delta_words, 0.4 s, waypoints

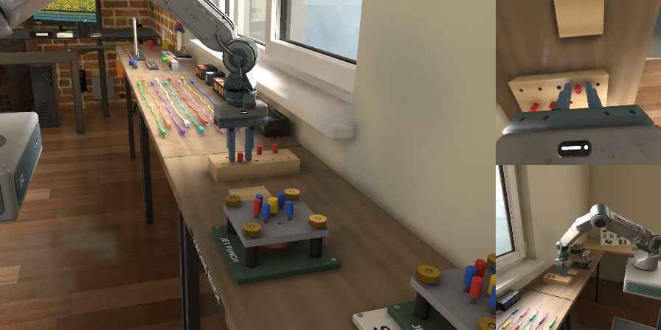R -11 376 1056, 0 100 0, -95 0 -30, 28. Base. Camera 428, 1 35 94, 100 -2 0

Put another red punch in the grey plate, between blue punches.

R away 1 close 9 B500500500
